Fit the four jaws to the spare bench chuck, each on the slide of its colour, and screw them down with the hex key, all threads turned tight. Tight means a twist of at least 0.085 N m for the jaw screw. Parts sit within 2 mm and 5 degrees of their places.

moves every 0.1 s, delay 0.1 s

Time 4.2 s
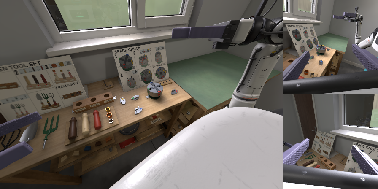C545 R528522348404509528529522593128e597587306 L439554281575507565564466431128e416606197

hold
B502500496
B507500485
B515500470
B522499455
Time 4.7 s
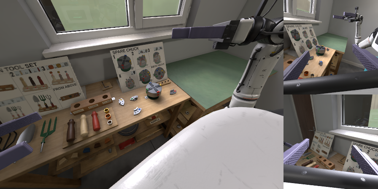C544 R528522348404508528529522593128e597587306 L439554282575507566564466431128e416606195

R501501501 L500500502 B527498444
B531498436
B533498431
B534498429
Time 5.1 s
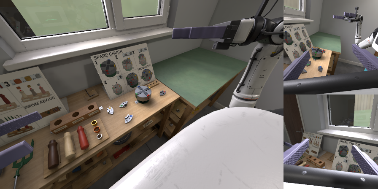C545 R528522348404508528529522593128e596588306 L439553282575507565563466431128e417606193

B532498432
L501500500 B530498437
B526499446
B520499457
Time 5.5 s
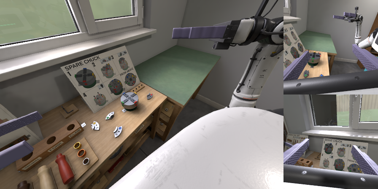C545 R528522348404508528529522593128e596588306 L439554282575507565563466431128e417606194

B513499471
R500499499 L500500498 B506500486
R499499500
R498499499
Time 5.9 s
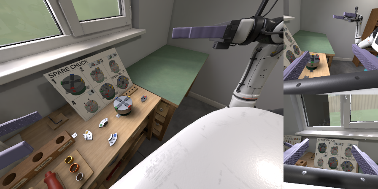C545 R528522348404509528529522593128e597587305 L439554281575507565563466431128e416606197

hold
hold
hold
hold
hold
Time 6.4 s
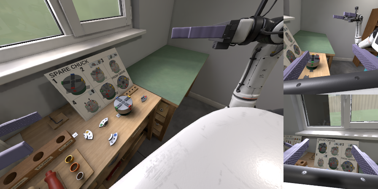C545 R528522348404509528529522593128e597587306 L439554281575507565563466431128e416606197

R498501501498500500500
R495503502496499500500e498499503
R492505503494498500500e496499505
R490506504492498500500e495499506
R487508505490498499500e494498508
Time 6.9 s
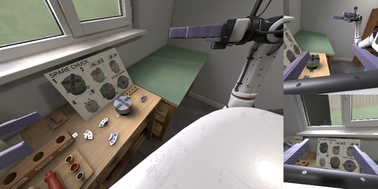C545 R526523349404510526528527592128e597587307 L439554281575507565563466431128e416606197

R483511506488497498500e493497509
R480513506486497498500e493496510
R478515506484497497500e492496511
R476517505483497496500e491495513
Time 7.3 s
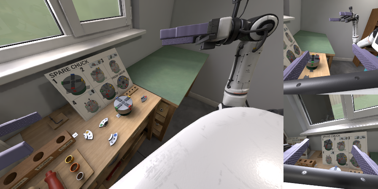C545 R518528351403516519524543587128e594586311 L439554281575507566564466431128e416606197

R474519505481497494500e490494514
R472522504480498493500e489493514
R471524503480499491500e488492514
R470527502480499490500e488491515
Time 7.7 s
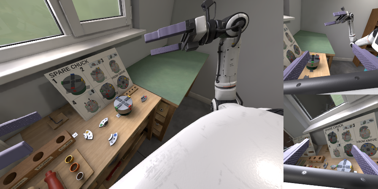C545 R507536354404528508525564573128e589583317 L439554281575507566564466431128e416606197

R470529501479500488500e488490515
R472532501479502486500e488489514
R474534500480504484500e489488514
R477536500481506483500e490487513
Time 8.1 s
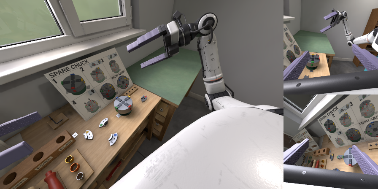C545 R494549354411546497538578549128e584579323 L439554281575507566564466431128e416606197

R481538500483507482500e491487512
R485539501484509481500e490486512
R489540502485510480500e490485512
R494539503487511479500e491484511
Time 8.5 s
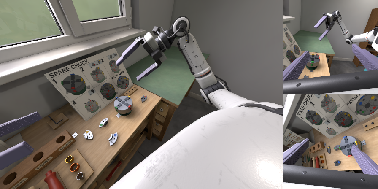C545 R485566355426566489563574522128e579572329 L439554281575507566564466431128e416606197

R499538505490513479500e492484510
R504537507492514480500e493484509
R508535508493515480500e494484508
R511532510495516481500e495485507
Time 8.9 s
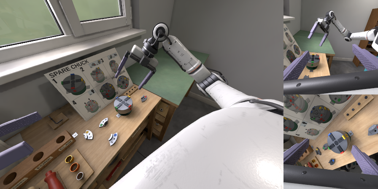C545 R484583357448585488585552496128e575565334 L439554281575507566564466431128e416606197

R515529511497516482500e496486506
R518526512498515483500e496487505
R519522512500514484500e496486505
R519519512501513485500e497487504
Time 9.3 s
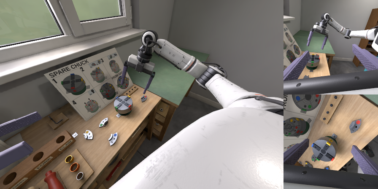C545 R490596361471595492592526472128e573559337 L439554281575507565564466431128e416606197

R519516512501513487500e498490503
R518513512502512489500e498490503
R516510510502510490500e499491502
R514507508502508492500e498493502
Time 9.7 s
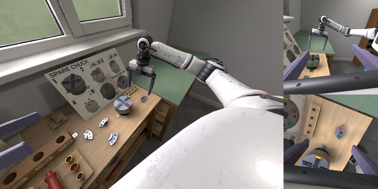C545 R499604366490599497588508454128e572554338 L439554281575507565563466431128e416606197

R511505506502506494500e500495501
R508504505501504496500e499497501
R504502503501502498500e501498500
hold
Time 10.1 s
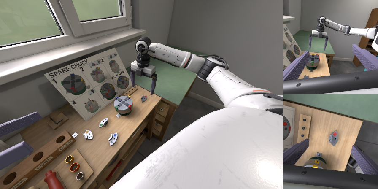C545 R504606369499600500584500446128e571552339 L439554281575507565563466431128e416606197

R500499500500500500500
R500500500
R500500500
R500502500500500500460
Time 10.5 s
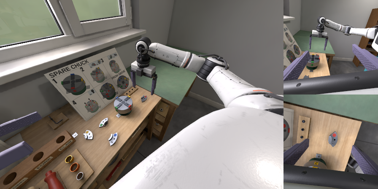C545 R504606370500600500583500445128e571552339 L439554281575507565564466431128e416606197

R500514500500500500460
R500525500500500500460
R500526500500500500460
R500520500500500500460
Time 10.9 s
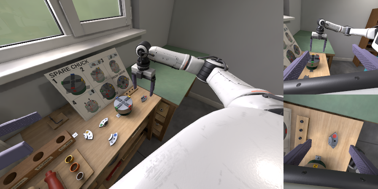C545 R504612370500600500583500445103e572554339 L439554281575507565564466431128e416606197

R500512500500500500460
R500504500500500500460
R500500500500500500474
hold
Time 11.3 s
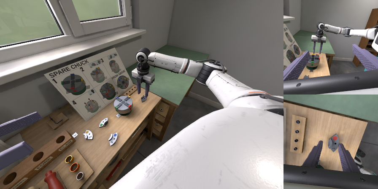C545 R504618370500600500584500445040e572556338 L439554281575507565564466431128e416606197

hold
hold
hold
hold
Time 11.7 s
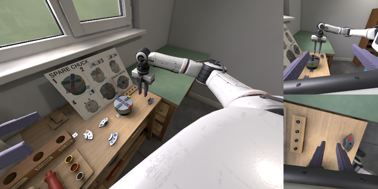C545 R504617370500600500584500445032e572556338 L439554281575507565563466431128e416606197

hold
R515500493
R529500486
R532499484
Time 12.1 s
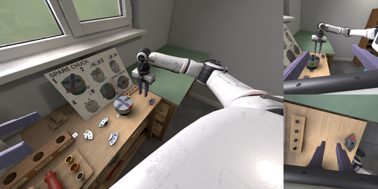C545 R505617369500600500584500445032e575556337 L439554281575507565563466431128e416606197

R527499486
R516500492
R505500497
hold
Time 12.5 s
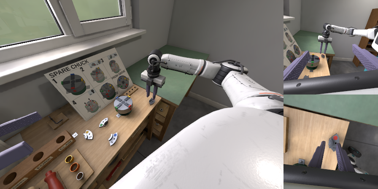C545 R517617363500600500584500445032e587554333 L439554281575507565563466431128e416606197

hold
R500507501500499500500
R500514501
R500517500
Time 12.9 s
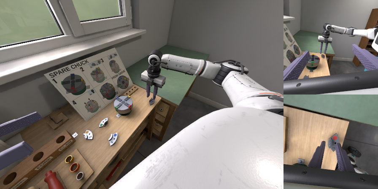C545 R518618363500600500584500445032e587554333 L439554281575507565563466431128e416606197

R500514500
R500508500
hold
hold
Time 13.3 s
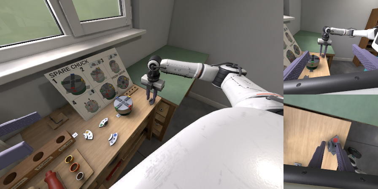C545 R518624363500600500584500446032e586556333 L439554281575507565563466431128e416606197

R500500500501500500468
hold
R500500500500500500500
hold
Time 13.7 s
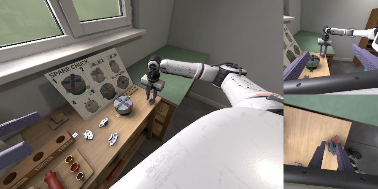C545 R517624363500600501584500446032e586556333 L439554281575507565563466431128e416606197

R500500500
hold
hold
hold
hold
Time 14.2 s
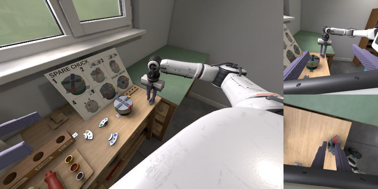C545 R517624363500600500584500446013e586556333 L439554281575507565563466431128e416606197

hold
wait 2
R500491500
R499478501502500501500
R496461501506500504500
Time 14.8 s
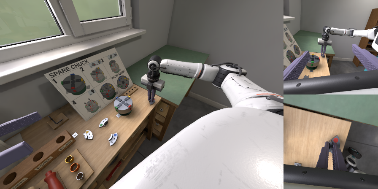C545 R518623363500600500584500446011e586556333 L439554281575507565563466431128e416606197

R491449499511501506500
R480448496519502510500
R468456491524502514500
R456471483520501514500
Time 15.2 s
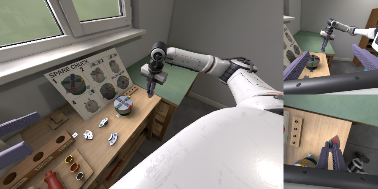C545 R513603363491598519582518446011e591550332 L439554281575507565563466431128e416606197

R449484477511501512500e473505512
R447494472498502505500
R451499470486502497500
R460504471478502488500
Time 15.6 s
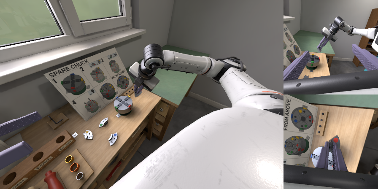C545 R492594353477590536576540449011e580552336 L439553281575507565563466431128e415606197

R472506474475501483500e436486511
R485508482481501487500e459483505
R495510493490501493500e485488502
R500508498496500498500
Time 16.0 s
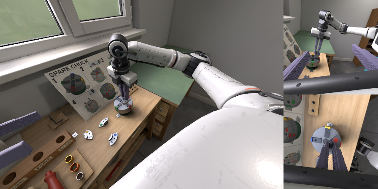C545 R479597343497600505579505439011e554548342 L439554281575507566564466431128e416606197

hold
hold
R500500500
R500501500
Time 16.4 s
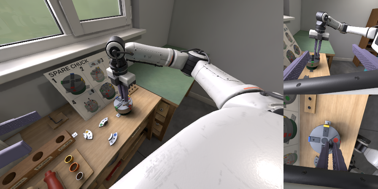C545 R479599342499600501579502439011e553547342 L439553281575507565564466431128e415606197

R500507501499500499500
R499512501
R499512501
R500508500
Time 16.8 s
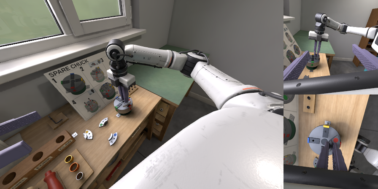C545 R479602342500600500579500439011e553548342 L439553281575507565564466431128e415606197

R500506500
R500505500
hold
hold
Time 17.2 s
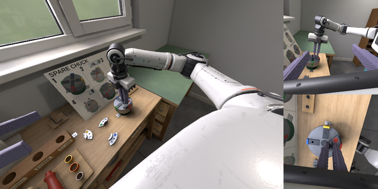C545 R478604343500600500579500439011e553549342 L439553281575507565564466431128e415606197

R500502500500500500511
hold
R500501500
hold
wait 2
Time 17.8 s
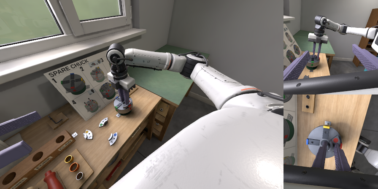C545 R478605343500600500579500439022e553549342 L439553281575507565563466431128e415606197

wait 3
L501502502498500501500
L503505506494500503500
L505509510490500504500
L504514512487500506500
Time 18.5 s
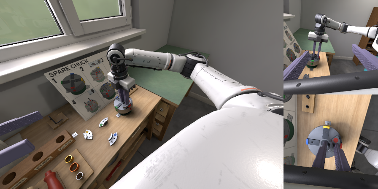C545 R478605343500600500579500439022e553549342 L440554283575511565564464432128e413605198

L502519514483498508500
L498523515480495510500e472475505
L492527516479491512500e469470504
L484530514478487514500e467466502
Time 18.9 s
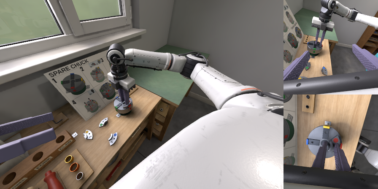C545 R478605343500600500579500439022e553549341 L441562289570536561571457444128e402597201

L473532512477482515500e467462500
R500500500 L461530509479478515500e469458496
L451527505481475515500e473458494
L442523501484472515500e477458491
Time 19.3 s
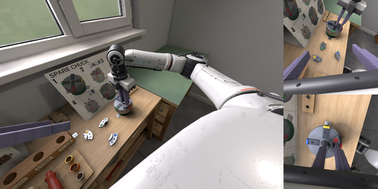C545 R478605343500600500579500439022e553550341 L430576294543569558590461479128e388581201

L436516496488469515500e481459487
L434510490491469515500e484462483
L435504486494470513500e489467484
L439500484497472512500e492471482
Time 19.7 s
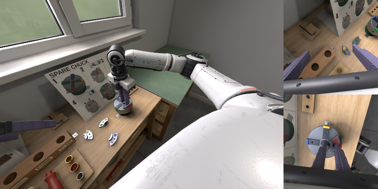C545 R478605343500600500579500439022e553550342 L403584293500585553595483528128e380563196

L446497483499476510500e495475482
L455495483500480508500e498482486
L466495485501484507500e499486489
L477496489501489505500e499489491
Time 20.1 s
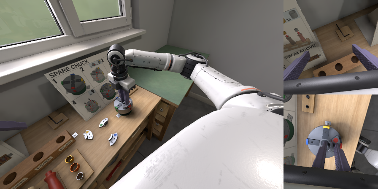C545 R478605343500600500579500439022e553550342 L379583286469584545579497561128e377552189

L488497494500495502500
hold
L500500500500500501500
hold
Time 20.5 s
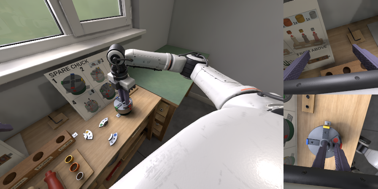C545 R478605343500600500579500439022e553549342 L372581283461582541573500569128e377549187

L501501500500500500500
R500497500500500500510 L500500501
R500489500500499501500
R495483498503496505500
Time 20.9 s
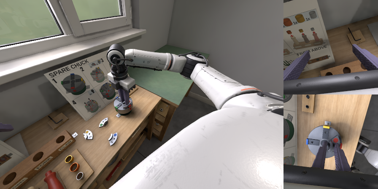C545 R478605343500600500579500439022e553549342 L372582283460582542572500569128e377549187

R484482491512489515500
R471482483519481524500
R462484476522476525500
R457490471522472520500
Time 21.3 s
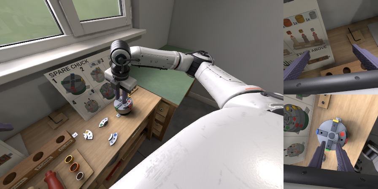C545 R471597339478596515585527455032e559548342 L372581283460582542572500569128e377549187

R453498466520467511500
R453505463517464501500e463503499
R453510462514464492500e447493497
R456513462510465484500
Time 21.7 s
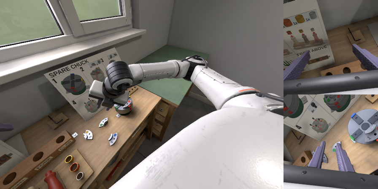C545 R452596325452584524587547510032e551551341 L372581283460582541572500569128e377549187

R462517464504468475500
R470521467499472470500
R479528473495476471500 L500500500
R487534479494480475500
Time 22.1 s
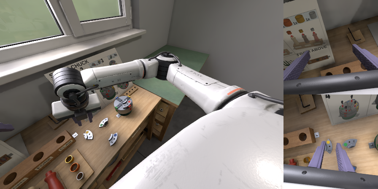C545 R435603309475596511582516555032e519545334 L372582283460582541572500569128e377549187

R494531488495487484500
R498524495497494493500
R500514499498498498500
hold
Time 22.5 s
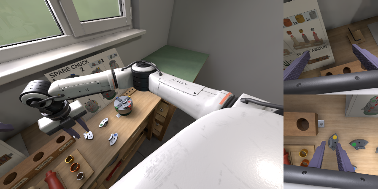C545 R431616303500600500571500571032e503548323 L372582283460582541572500569128e377549187

hold
hold
R500507501
R500514501501500500500
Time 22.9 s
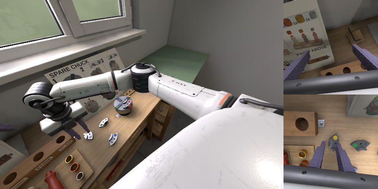C545 R431617303500600500570500571032e503549323 L372582283460582542572500569128e377549187

R500516501
R500514500
R500508500
hold
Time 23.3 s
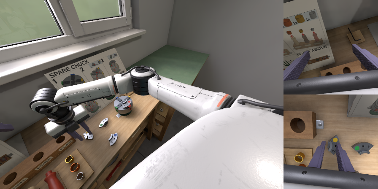C545 R431624303500600500570500571032e503552322 L372582283460582542572500569128e377549187

R500500500
R500500500500500500468
hold
hold
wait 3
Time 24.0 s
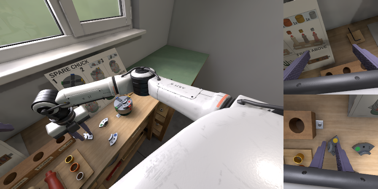C545 R431624303500600501570500571017e503552322 L372582283460582542572500569128e377549187

hold
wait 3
R500489500500500501500
R500474501501500503500
R501456506505499510500
